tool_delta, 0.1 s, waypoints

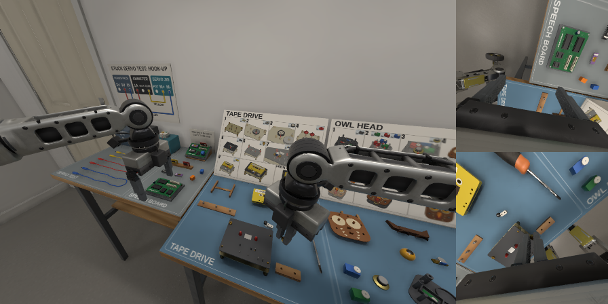R 131 344 214, 0 100 0, 60 0 -80, 8. L -212 304 352, 0 100 0, 33 0 94, 102. Base. Camera 435, 0 49 87, 100 0 0

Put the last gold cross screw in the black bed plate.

R502490500500500448492 L500499501501500501500 B499500500
